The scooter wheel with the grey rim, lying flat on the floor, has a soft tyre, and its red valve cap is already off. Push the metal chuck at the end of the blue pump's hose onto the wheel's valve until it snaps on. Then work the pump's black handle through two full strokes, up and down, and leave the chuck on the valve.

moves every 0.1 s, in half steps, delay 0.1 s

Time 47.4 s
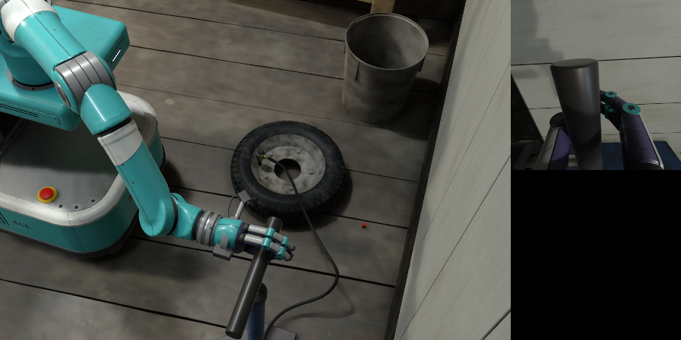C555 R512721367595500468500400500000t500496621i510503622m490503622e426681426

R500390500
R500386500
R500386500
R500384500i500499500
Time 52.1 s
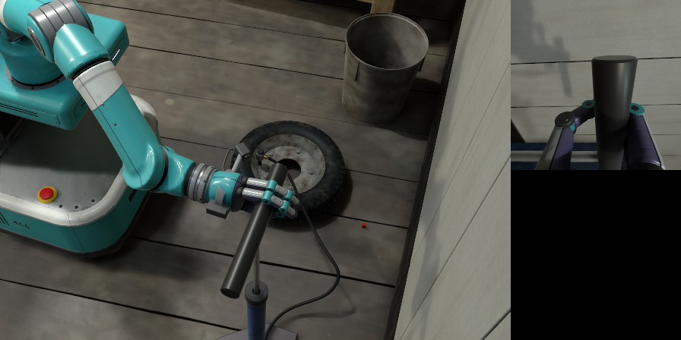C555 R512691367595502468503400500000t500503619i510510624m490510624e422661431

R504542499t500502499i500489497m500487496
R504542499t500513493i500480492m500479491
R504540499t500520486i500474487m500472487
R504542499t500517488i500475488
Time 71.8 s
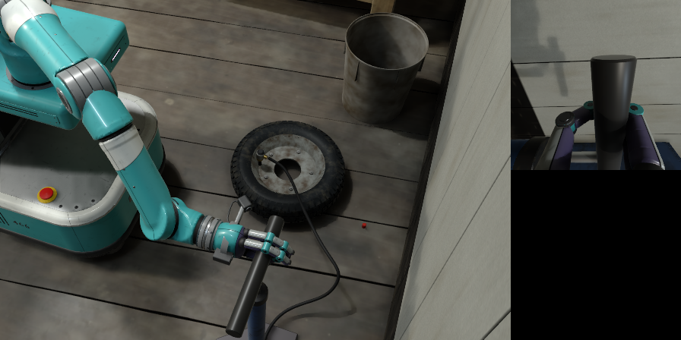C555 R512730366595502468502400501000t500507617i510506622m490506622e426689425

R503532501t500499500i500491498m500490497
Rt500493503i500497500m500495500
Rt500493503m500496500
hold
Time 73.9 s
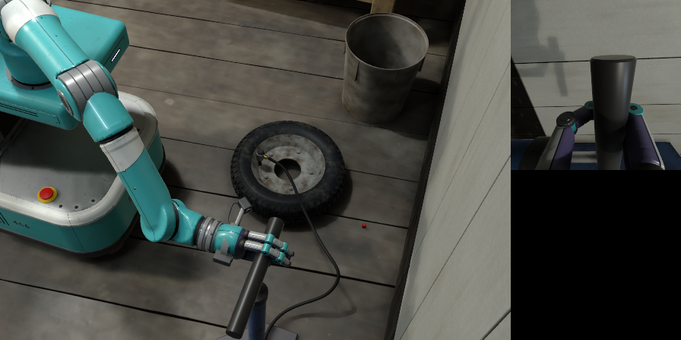C555 R512732366595502468502400501000t500507617i510506622m490506622e427691425

Rt500494503i500496500m500495500
Rt500494503i500496500m500495500
Rt500495502
Rm500493498
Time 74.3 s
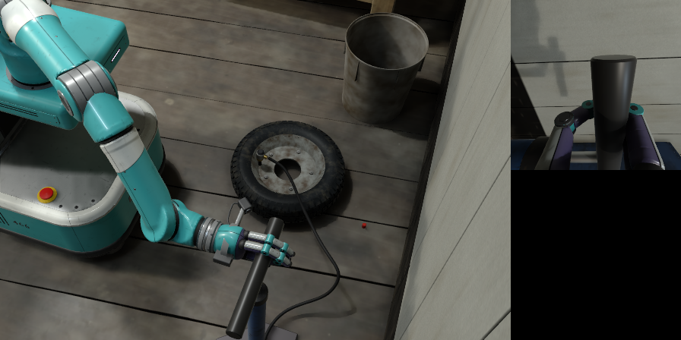C555 R512732366595502468502400501000t500503619i510509624m490509624e427691425

R503530501t500502499i500490497m500488496
Rt500513493i500482492m500480491
Rt500520486i500475487m500474487
R503530501t500516489i500478489m500477489
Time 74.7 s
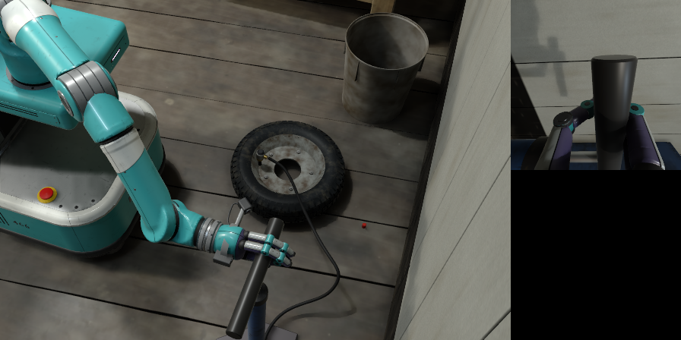C555 R512732366595502468502400501000t500503619i510509624m490508624e427691425

Rt500507496i500485494m500484494
Rt500499500i500491498m500490497
Rt500494503i500497500m500495500
Rt500493503m500495500
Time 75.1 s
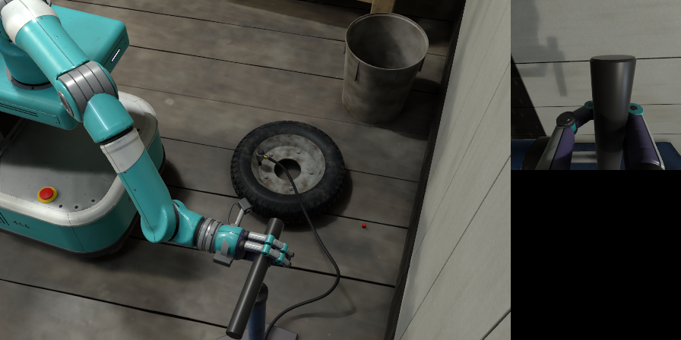C555 R512732366595502468502400501000t500505618i510507623m490507623e427691425

Rt500495502i500496499
Rm500493498
Rt500503498i500490497m500487495
Rt500513492i500482493m500479491
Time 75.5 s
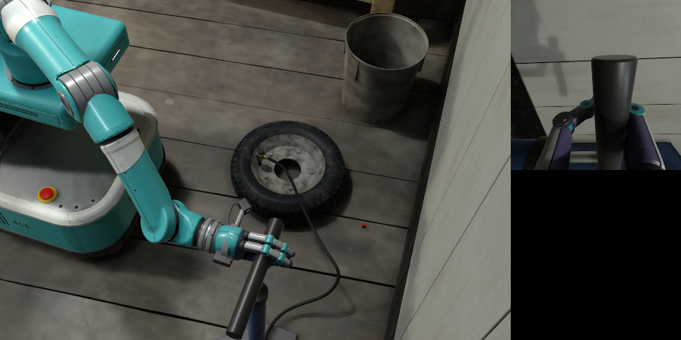C555 R512733367595502468502400500000t500500620i510509624m490511625e427691425

Rt500520486i500475488m500474487
R503528501t500515490i500479490m500478489
R501530502t500507496i500486494m500485494
R501532502t500499500i500492497m500491497
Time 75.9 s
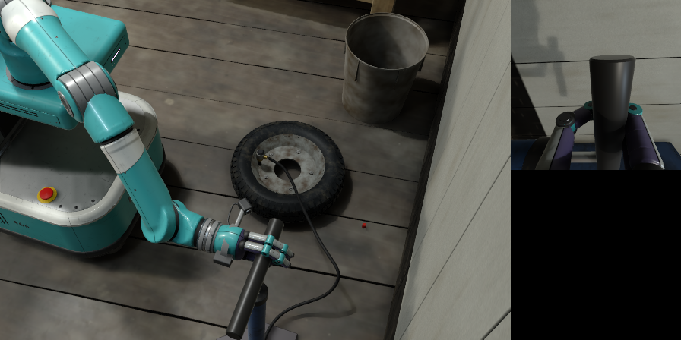C555 R512733366595501468502400501000t500507617i510505622m490505622e427691425

R503532501t500494503i500497500m500496500
Rt500493503i500497500m500496500
Rt500495503
R503530501
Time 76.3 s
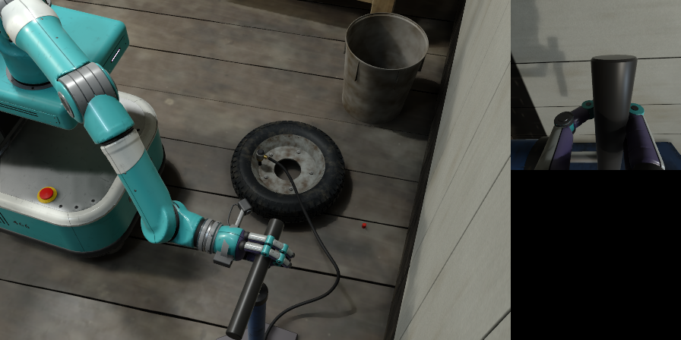C555 R512733366595502468502400501000t500503618i510509623m490509624e427692425

Rt500502499i500490497m500488496
Rt500513493i500482493m500480492
R503530501t500520486i500475488m500474487
Rt500516489i500478489m500477489
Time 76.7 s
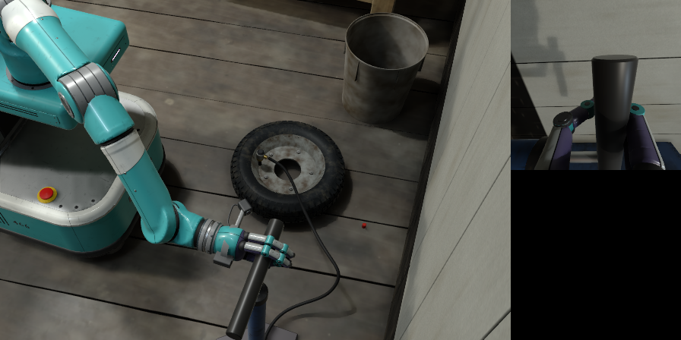C555 R512733366595502468502400501000t500503619i510509623m490509624e427692425

Rt500507496i500485494m500484494
Rt500499500i500491498m500490497
Rt500493503i500497500m500495500
R501532502m500495500
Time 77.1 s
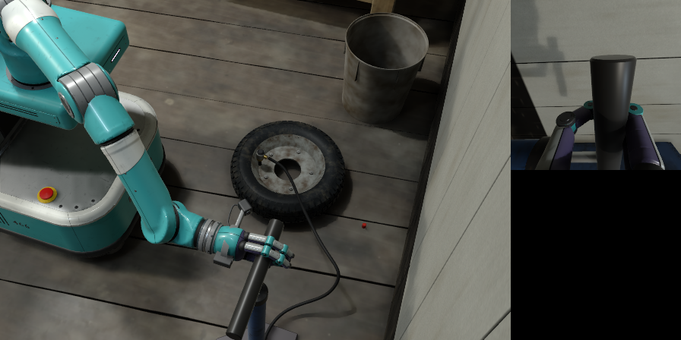C555 R512733366595502468502400501000t500504618i510507623m490507623e427692425

Rm500495499
Rm500493498
Rt500502499i500490497m500488496
Rt500512493i500482493m500480492
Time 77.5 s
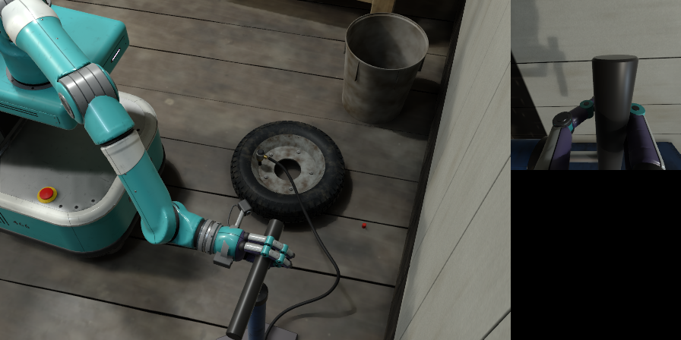C555 R512734367595502468502400501000t500500620i510510624m490510624e427692425

Rt500520486i500475488m500474487
R503530501t500516490i500478490m500477489
Rt500507496i500485494m500484493
Rt500499500i500491497m500490497
